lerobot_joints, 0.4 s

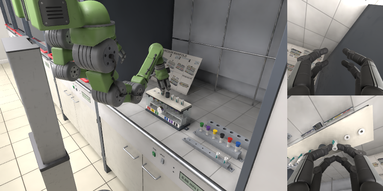R joints -27 17 37 67 112 144 76, 576 -2 175, 23 -9 -97, 37 93 0, 6, tips 18 -11 145, 18 11 145, -18 6 145, -18 -4 146. L joints 30 -4 64 76 122 145 32, 512 444 269, 36 21 -91, -50 87 0, 36, tips 19 26 147, 18 -26 147, -18 -26 147, -18 26 147. Torso joints 837. Base. Camera -160 -802 695, 52 72 -46, 81 -59 -1
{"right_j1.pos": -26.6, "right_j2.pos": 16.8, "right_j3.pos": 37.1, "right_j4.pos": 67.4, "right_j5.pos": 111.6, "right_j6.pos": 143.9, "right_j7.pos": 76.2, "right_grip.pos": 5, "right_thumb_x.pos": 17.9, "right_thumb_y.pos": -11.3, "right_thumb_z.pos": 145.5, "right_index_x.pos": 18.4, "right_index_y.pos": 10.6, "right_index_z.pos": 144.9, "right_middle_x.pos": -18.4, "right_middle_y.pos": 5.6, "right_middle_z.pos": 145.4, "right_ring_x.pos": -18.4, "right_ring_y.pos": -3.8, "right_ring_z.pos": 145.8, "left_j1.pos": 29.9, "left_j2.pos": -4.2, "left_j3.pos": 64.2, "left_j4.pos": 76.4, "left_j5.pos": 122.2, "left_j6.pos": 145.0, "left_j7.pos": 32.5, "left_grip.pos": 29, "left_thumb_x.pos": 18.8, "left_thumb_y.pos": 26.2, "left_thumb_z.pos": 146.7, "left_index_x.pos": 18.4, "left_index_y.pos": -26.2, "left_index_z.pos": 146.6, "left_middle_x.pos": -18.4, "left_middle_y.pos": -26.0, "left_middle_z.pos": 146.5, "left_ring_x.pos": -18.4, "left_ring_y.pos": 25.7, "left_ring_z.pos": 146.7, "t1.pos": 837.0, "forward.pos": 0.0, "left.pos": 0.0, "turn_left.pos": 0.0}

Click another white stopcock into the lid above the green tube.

{"right_j1.pos": -26.7, "right_j2.pos": 16.6, "right_j3.pos": 37.7, "right_j4.pos": 67.4, "right_j5.pos": 111.1, "right_j6.pos": 144.3, "right_j7.pos": 75.9, "right_grip.pos": 0, "right_thumb_x.pos": 18.6, "right_thumb_y.pos": 12.3, "right_thumb_z.pos": 133.0, "right_index_x.pos": 18.4, "right_index_y.pos": -23.2, "right_index_z.pos": 123.8, "right_middle_x.pos": -18.4, "right_middle_y.pos": -27.8, "right_middle_z.pos": 122.1, "right_ring_x.pos": -18.4, "right_ring_y.pos": 31.2, "right_ring_z.pos": 120.5, "left_j1.pos": 30.0, "left_j2.pos": -4.4, "left_j3.pos": 64.3, "left_j4.pos": 76.6, "left_j5.pos": 122.3, "left_j6.pos": 145.1, "left_j7.pos": 32.4, "left_grip.pos": 29, "left_thumb_x.pos": 18.8, "left_thumb_y.pos": 26.1, "left_thumb_z.pos": 146.7, "left_index_x.pos": 18.4, "left_index_y.pos": -26.2, "left_index_z.pos": 146.6, "left_middle_x.pos": -18.4, "left_middle_y.pos": -25.6, "left_middle_z.pos": 146.5, "left_ring_x.pos": -18.4, "left_ring_y.pos": 25.6, "left_ring_z.pos": 146.8, "t1.pos": 837.5, "forward.pos": 0.0, "left.pos": 0.0, "turn_left.pos": 0.0}
